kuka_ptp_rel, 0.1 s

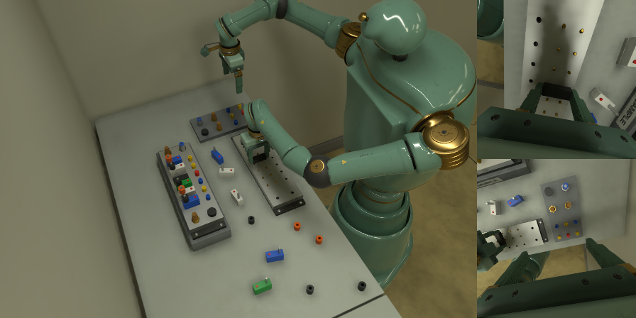R joints 106 67 -85 106 139 -124 76, 463 -361 1032, 0 0 -100, 11 -99 0, 110. L joints 77 -13 -80 67 103 -116 32, 445 -130 861, 0 0 -100, 99 11 0, 51. Torso joints 291. Camera 722 759 1920, -15 -64 -75, -96 28 -5

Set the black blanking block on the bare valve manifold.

L: PTP_REL {A1 -0.07, A2 0.10, A3 0.00, A4 0.03, A5 -0.09, A6 0.07, A7 -0.11}
L: GRIP(41.4)
